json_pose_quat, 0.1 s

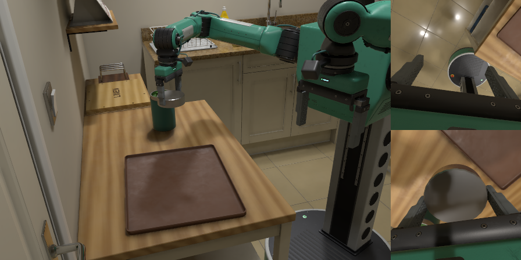R 547 -388 205, 0 0 -100, 89 45 1, 100. L 587 284 346, 0 0 -100, 0 -100 0, 110. Base. Camera 1133 643 661, -49 -74 -45, -82 57 -4
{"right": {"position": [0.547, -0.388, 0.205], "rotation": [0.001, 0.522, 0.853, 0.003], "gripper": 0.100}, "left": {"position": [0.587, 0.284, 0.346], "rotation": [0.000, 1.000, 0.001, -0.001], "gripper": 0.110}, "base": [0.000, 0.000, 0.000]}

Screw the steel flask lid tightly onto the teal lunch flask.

{"right": {"position": [0.532, -0.438, 0.213], "rotation": [0.000, 0.383, 0.924, 0.001], "gripper": 0.090}, "left": {"position": [0.587, 0.284, 0.347]}}
